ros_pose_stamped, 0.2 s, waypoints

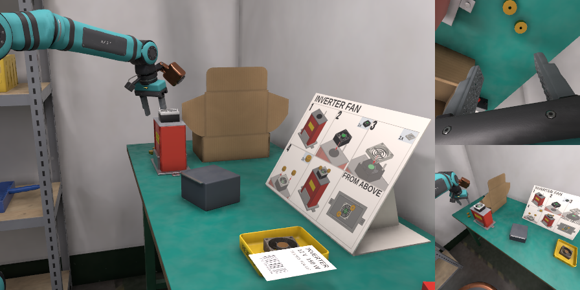R 765 152 155, 26 7 -96, -28 96 -1, 63. Camera -136 -1016 411, 70 67 -25, 69 -72 0
pose: {position: {x: 0.7650, y: 0.1522, z: 0.1551}, orientation: {x: -0.141, y: 0.981, z: 0.016, w: 0.135}}
gripper: {position: 0.0626}

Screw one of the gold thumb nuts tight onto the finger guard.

pose: {position: {x: 0.7762, y: 0.1720, z: 0.1200}, orientation: {x: -0.228, y: 0.971, z: 0.015, w: 0.069}}
